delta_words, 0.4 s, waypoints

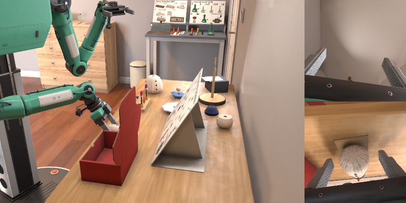R -167 586 1105, 54 84 -4, 6 1 100, 88. L -153 134 1489, 51 7 -86, 86 -5 50, 110. Base. Camera 615, 0 38 93, 100 0 0

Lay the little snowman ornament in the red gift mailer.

R right 1 down 7 near 1 ccw 1 close 40 L left 1 near 1 tipaway 0 B500500500
